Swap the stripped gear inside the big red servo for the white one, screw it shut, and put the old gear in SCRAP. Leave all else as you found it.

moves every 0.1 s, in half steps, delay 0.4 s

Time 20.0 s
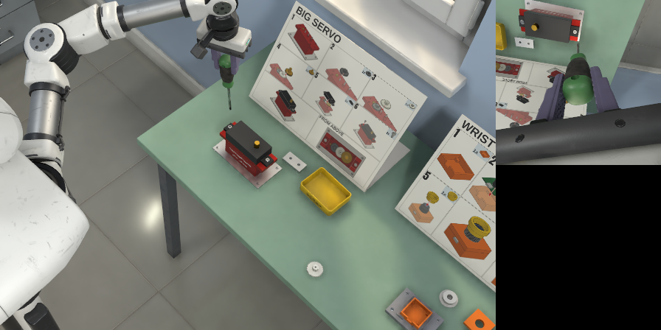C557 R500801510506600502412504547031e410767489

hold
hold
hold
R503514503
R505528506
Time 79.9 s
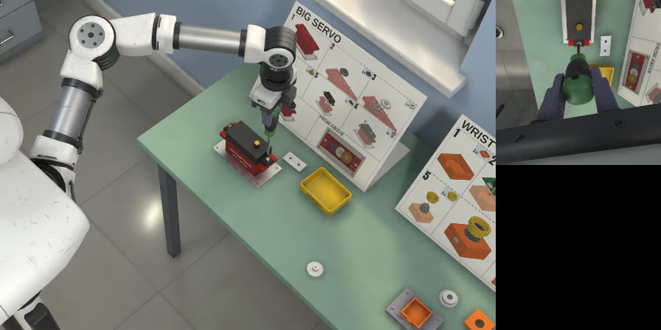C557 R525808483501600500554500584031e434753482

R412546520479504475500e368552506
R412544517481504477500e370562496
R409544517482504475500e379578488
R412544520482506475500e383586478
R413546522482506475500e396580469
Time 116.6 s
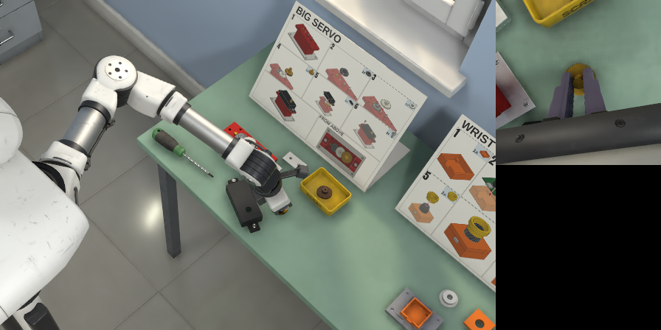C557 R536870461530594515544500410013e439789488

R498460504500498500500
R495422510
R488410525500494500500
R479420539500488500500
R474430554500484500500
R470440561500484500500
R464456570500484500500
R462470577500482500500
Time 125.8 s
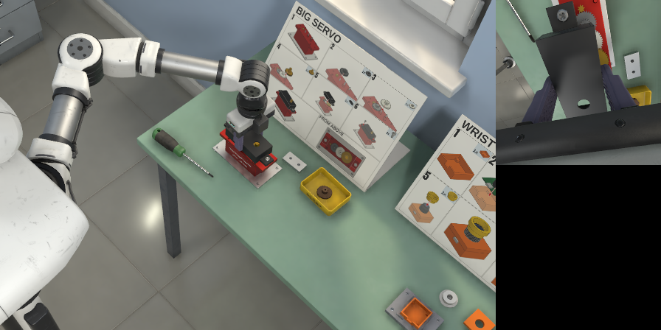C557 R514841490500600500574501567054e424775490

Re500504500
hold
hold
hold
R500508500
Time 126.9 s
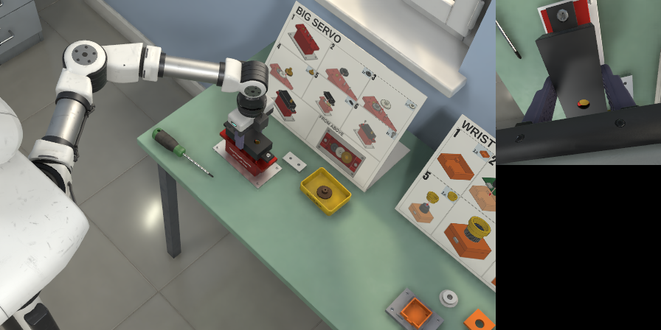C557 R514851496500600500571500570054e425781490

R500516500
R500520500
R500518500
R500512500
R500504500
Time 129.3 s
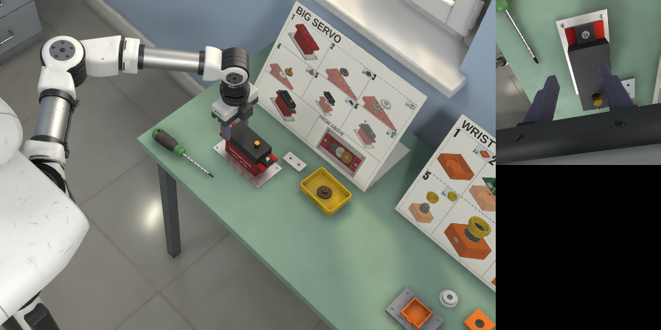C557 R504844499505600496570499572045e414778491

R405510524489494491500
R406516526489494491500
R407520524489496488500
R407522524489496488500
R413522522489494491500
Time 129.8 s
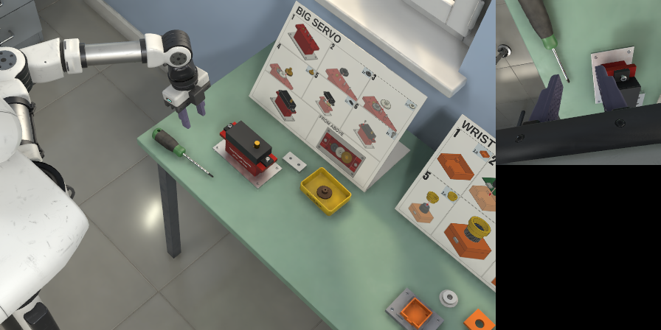C557 R478844505517598488566498575043e384783486

R444516514493496496500
hold
hold
hold
R511540495500502500500
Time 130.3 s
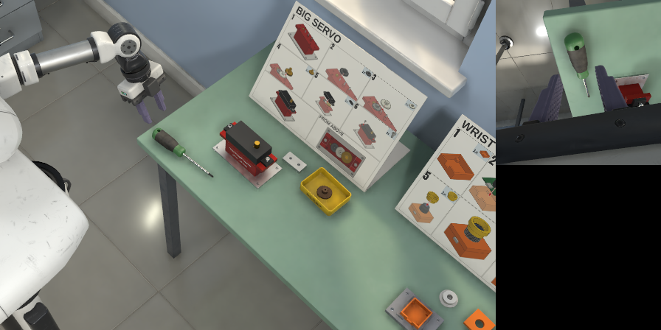C557 R454849511527594479562500579043e363791476

R524576488e518548508
R527580485e517546506
R520564486e515534505
R513550488
R513544488
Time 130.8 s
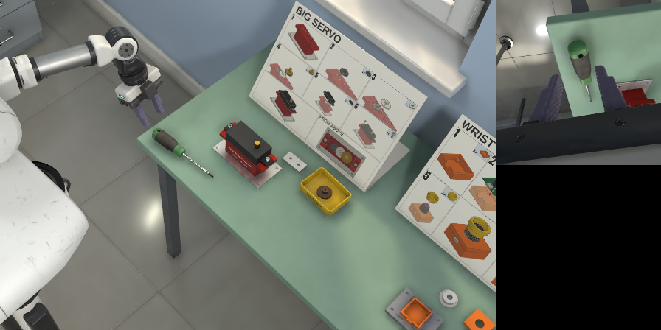C557 R455855510527594478563500578043e362793475

R507526493500502500500
R504508499
R500500500
hold
R500500500500500500460
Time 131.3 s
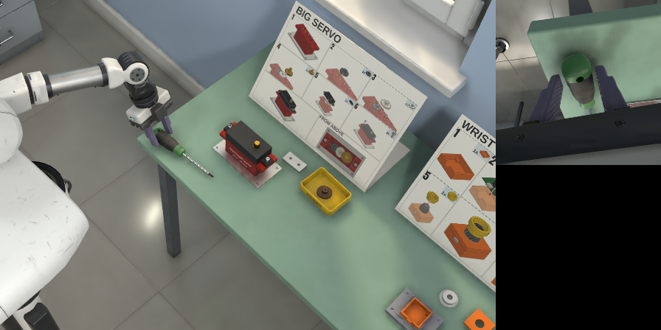C557 R459871507526594478563500578043e366803476

R500500500500500500460
R500500500500500500460
hold
R500500500500500500462
hold
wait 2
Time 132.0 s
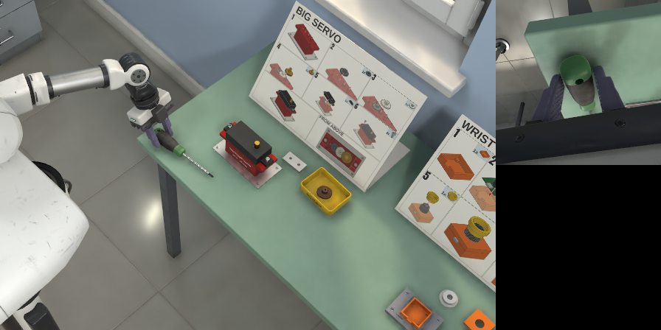C557 R460871507526594478563500577033e366803476

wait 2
R500454500
R500410500
R499388501501500499500
R501396501503502497500
R508412506510512490500
R515430510519524482500e487490493
R522450518530536474500e482516487
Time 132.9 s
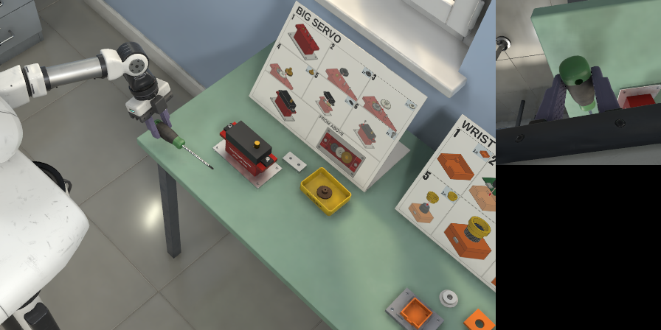C557 R460859507526594479563500577033e365798476

R526464522542542469500
R530470524550546469500
R530472524555546470500
R530472524556546472500
R528470523559544475500
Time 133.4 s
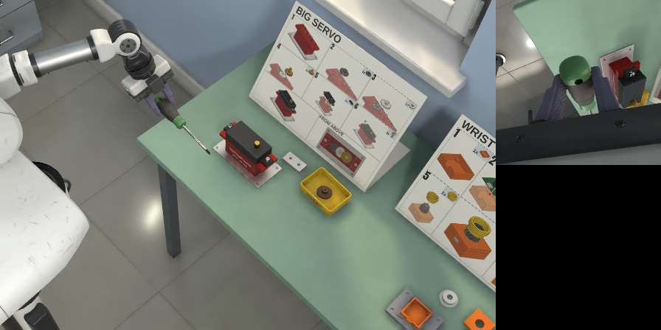C557 R463839510537592489576476561033e362792475

R529468522561542478500
R529468522561538481500
R529468522564536483500
R528468521567534486500
R526468519568530488500
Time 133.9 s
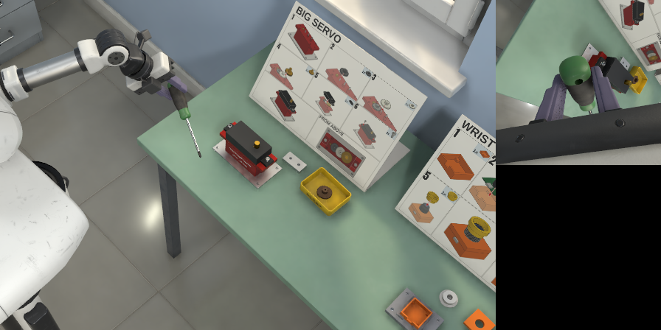C557 R471832517560579514579439503033e356800469

R525468521570528489500
R526466519572524492500
R526466519572520492500
R525474518569516495500
R521484516562512496500
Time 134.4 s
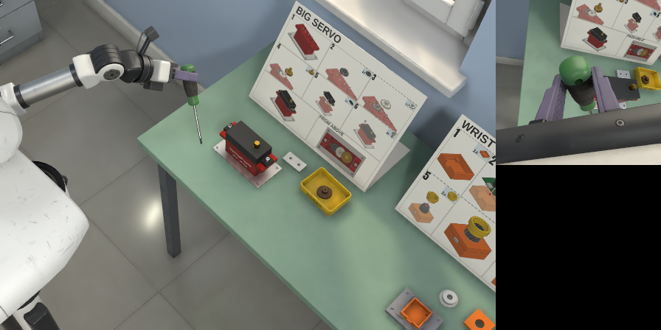C557 R478823523577554534563448443033e354809465

R515506510547508497500
R508530506530504499500
R503552503513500499500
R500560503504500499500
R500540500
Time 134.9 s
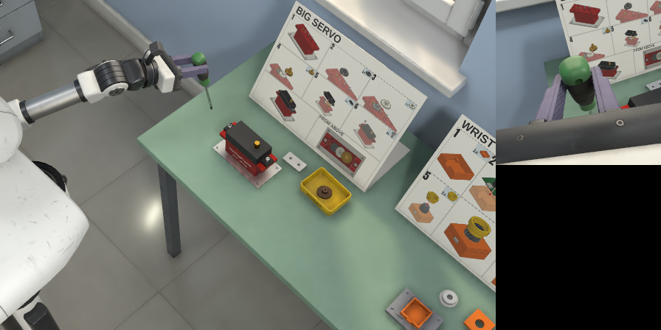C557 R485817528585525547550492414033e355818462

R500514500
hold
R500500500
R500502500500500500506
R500508500
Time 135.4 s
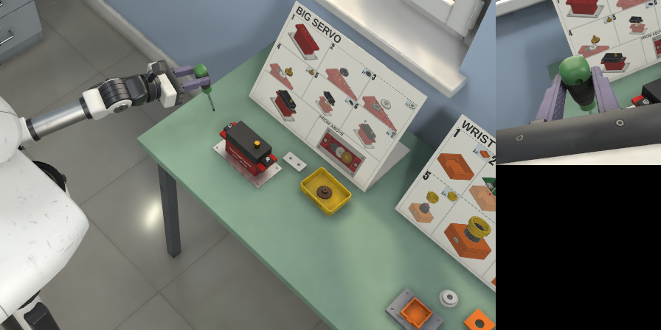C557 R486828528586520548549500413033e357828457

R499516499
R486518491e486498488
R472514485
R467512482497500503500
R471514484494500508500
R476516487488500519506
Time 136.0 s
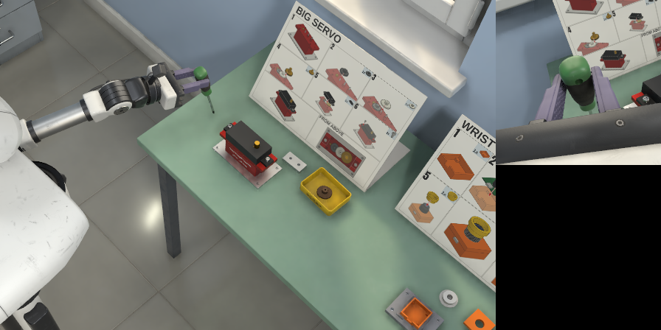C557 R485831528585520548549500413033e357829457

R482518490485500528500
R486516491482500531500
R486514491481500532500e496410539
R485512492481500535506e502400542
R486512494481500538500e516400546
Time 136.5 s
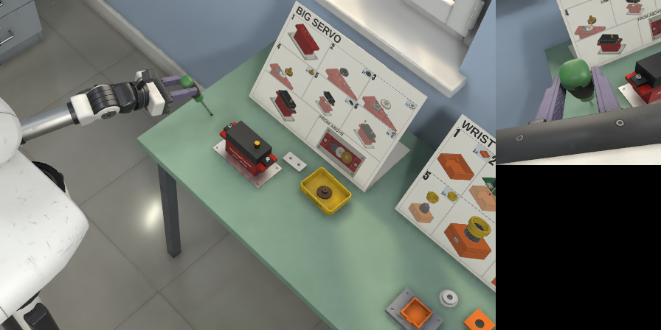C557 R478834524583530547549500413033e350823453

R490512495479500539500e523410545
R490512495481500538500e531416542
R492510497482500533500e534434536
R494506500485500528500
R497502500489500521500
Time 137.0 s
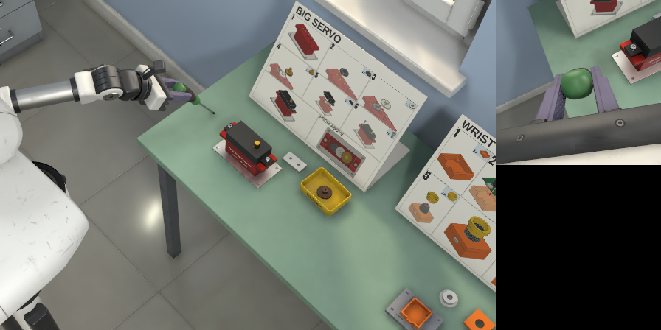C557 R474837522569562539549500413032e350801463

R500502500493500513500
R500500500497500506500
hold
hold
hold
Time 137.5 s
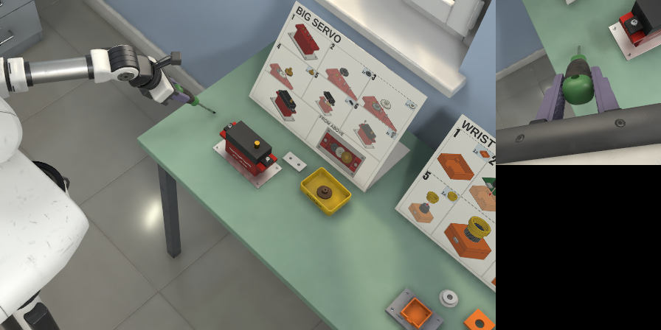C557 R472839521551581528549500413032e358785472

R500500500499500501490
hold
hold
hold
hold
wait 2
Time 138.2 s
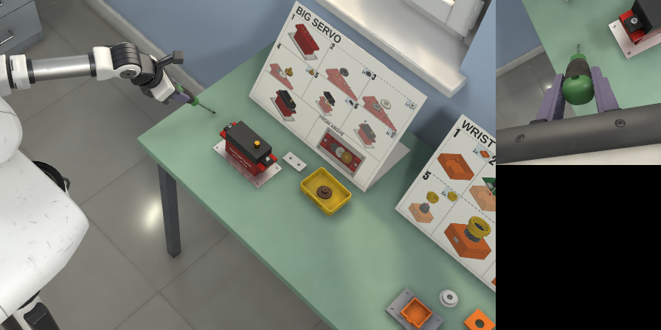C557 R472839521550582527549500413032e359784473

R500456500
R499412501
R499390501
R500394500500498500500
R506404497493488501500
R514418495483476500500
R527440491469454499500
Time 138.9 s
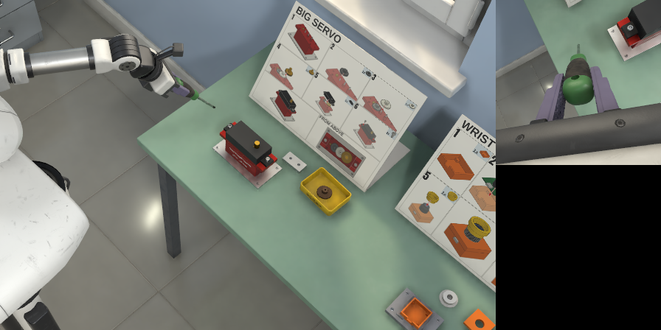C557 R472830521549583527549500413031e359779472

R536462485458434499500
R544476483452420501500
R547482480452412504500e584466531
R549486479456406506500e588496538
R550490480459404506500e590500534
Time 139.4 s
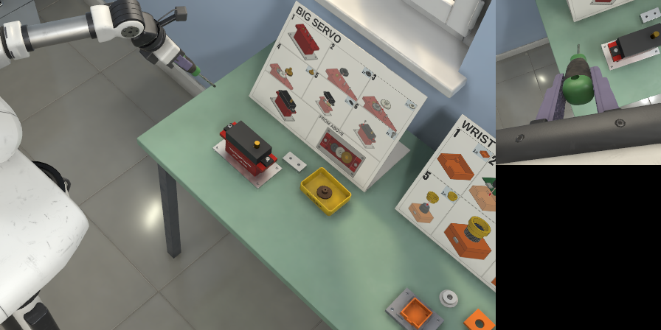C557 R475806520544586525564489424031e365764473

R550492480463402510500e595498528
R549492479468400513500e597494521
R549494479473400515500e599500517
R546498482477404516500e593494508
R537510484484424515500e574494502
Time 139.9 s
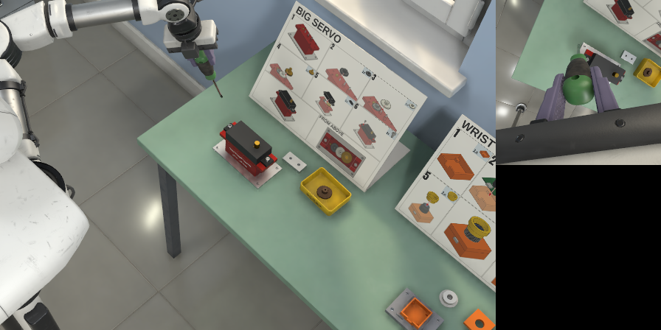C557 R488802515524596514597475503031e387756482

R526520489493448510500
R513536493497474506500
R504542499499492501500
R500530500
hold
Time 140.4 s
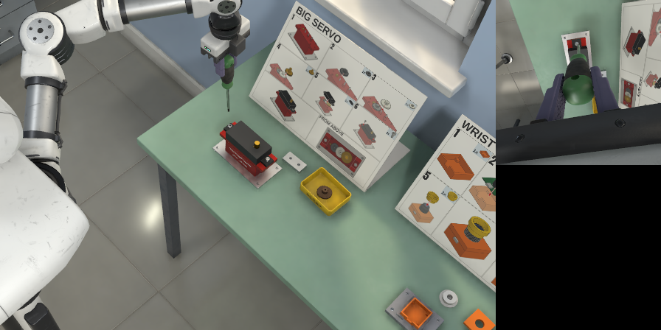C557 R500801509502600501561497579031e412755485

R500500500
hold
R500502500
R502516496
R503528494
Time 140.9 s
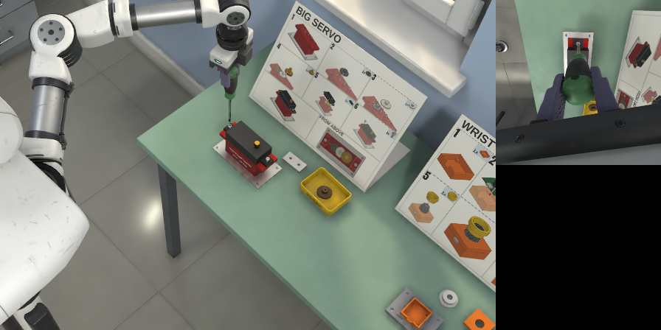C557 R501809509500600500551500586031e414757486

R504522496
R501508499
hold
hold
R500502500500546500500
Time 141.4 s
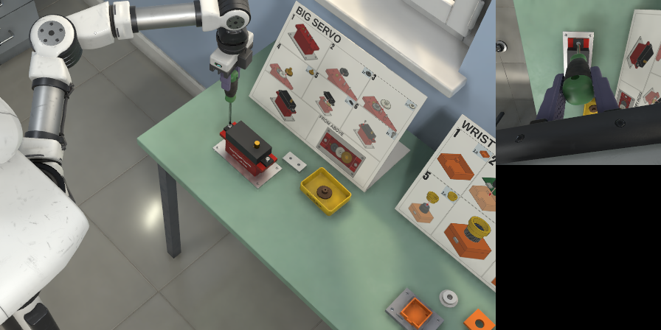C557 R502812508500600500551500586031e414759487

R501504501500592500500
R504504504499610501500
R504504504499612501500
R503504500500612500500
R501504499501612499500
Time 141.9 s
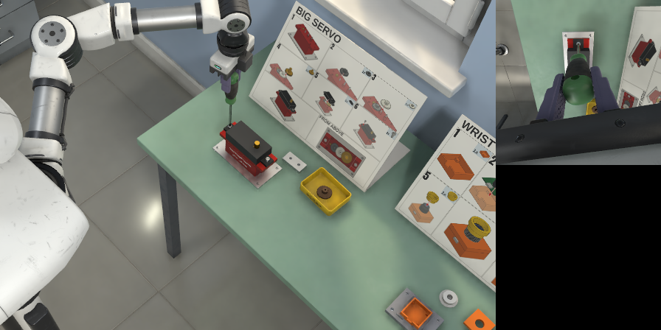C557 R502813508500600500562500578031e414760487

R503504500500614500500
R504502496501614501500
R504502496501612501500e505524506
R501502499500612500500
R504502499499612501500
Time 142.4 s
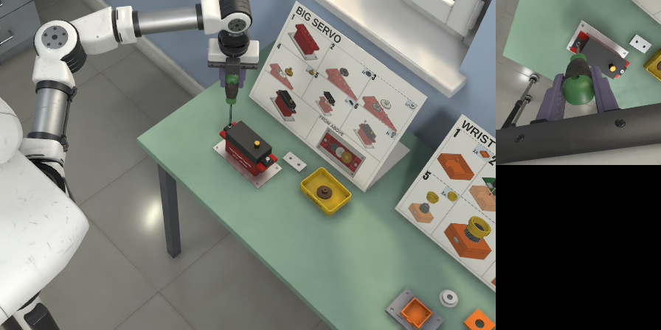C557 R503813508500600500599500488031e415764488

R501502499500612500500
R501502499500612500500
R500500497500612500500
R500500497500612500500
R500498497500606500500
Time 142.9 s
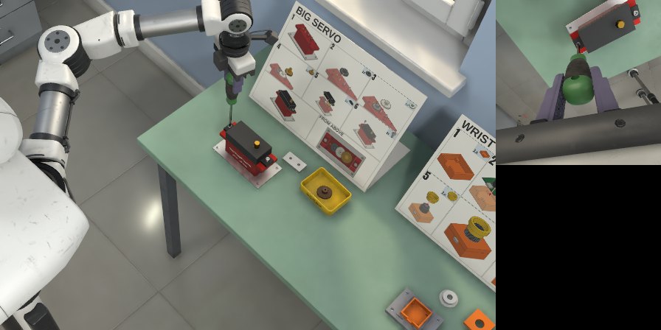C557 R503813508500600500539500408031e416769489

R500488497500566500500e499492499
R503478497500518500500e496468493
R500482503499458499500e496466493
R499492501500412497500
R500500506499392499500
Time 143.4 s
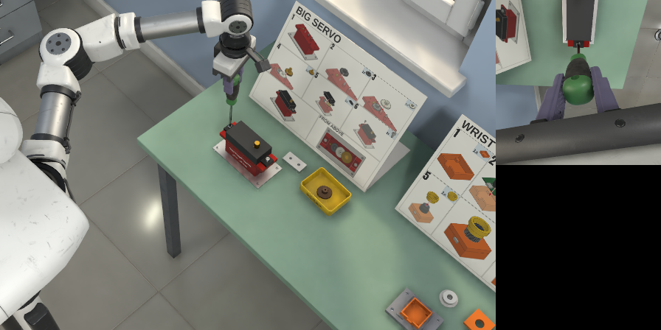C557 R503813507500600500442500419031e416772490

R501500504499390499500
R503498503500390500500
R500498503500390500500
R500500500501390499500
R497500500501388499500e496494498
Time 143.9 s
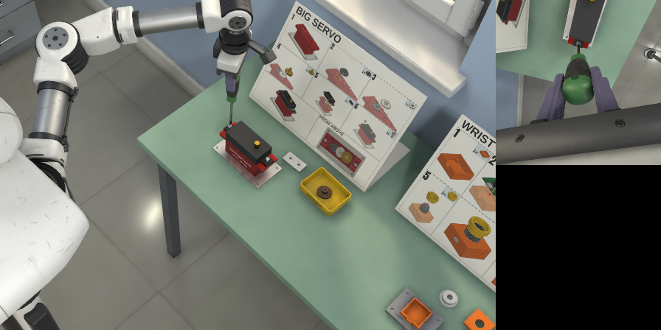C557 R503810507500600500481500402031e416765489

R497498503499388499500
R497500503499390499500
R499500501500390500500
R497500503500388500500
R494498500500388497500
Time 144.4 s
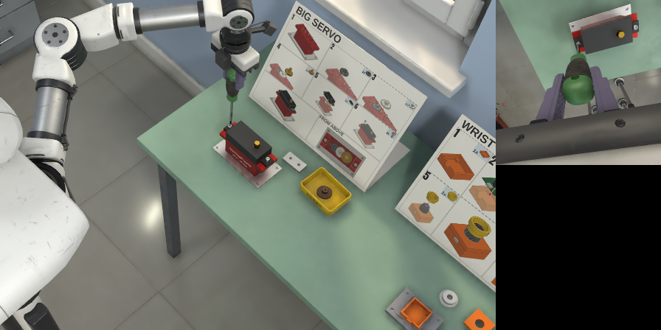C557 R503810508500600501574500433031e416761487

R493500498500388497500
R496498498499390499500e497492497
R500502497500398500500
R500512497500434500500
R499518499
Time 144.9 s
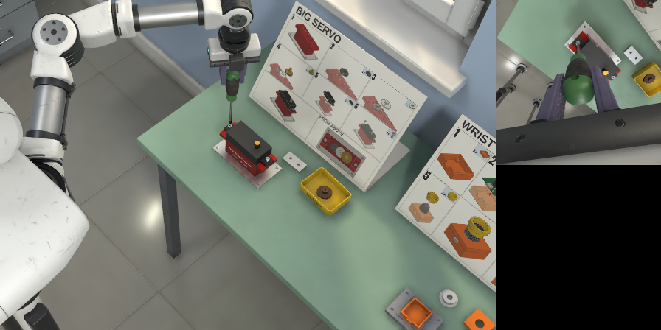C557 R503810508500600500596500529031e415756486

R499514501
R500506500
hold
hold
R503500503499548501500
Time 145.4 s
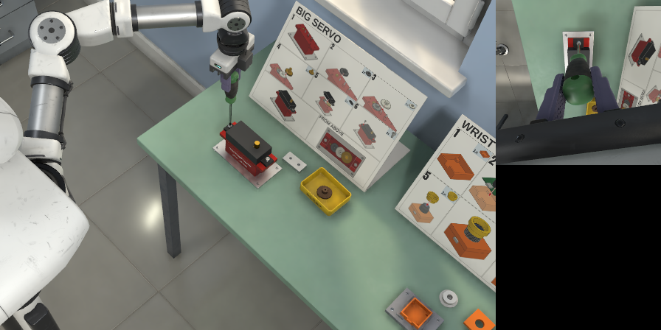C557 R502812508500600500554500584031e414755485

R503502503499598501500
R501502501500618500500
R503502500500620500500
R503502500500620500500
R503502500500620500500
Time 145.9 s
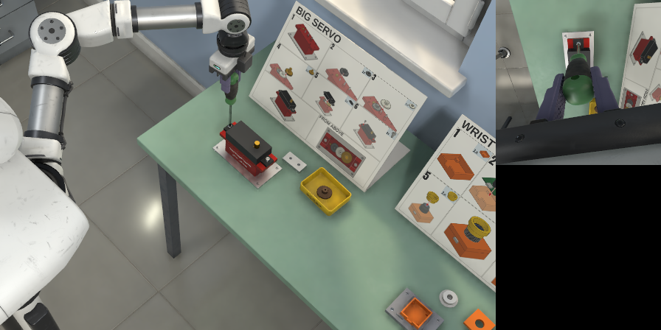C557 R502813508500600500565500576031e415756486

R503502500500620500500
R503502500500620500500e504526507
R504502496501620501500
R503502497500620500500
R503502497500622500500
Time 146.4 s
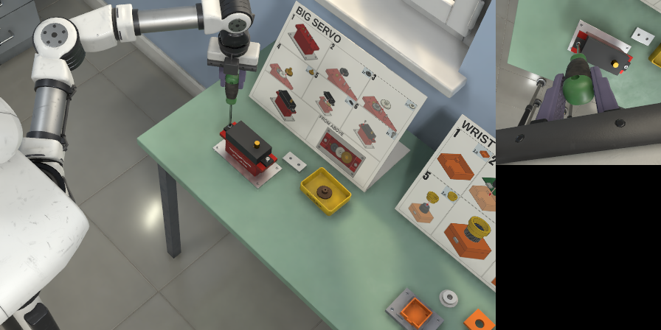C557 R503813508500600500597500476031e415762488

R502500496500620500500
R502500496500620500500
R500500497500620500500
R499500496500620500500
R499500496500620500500
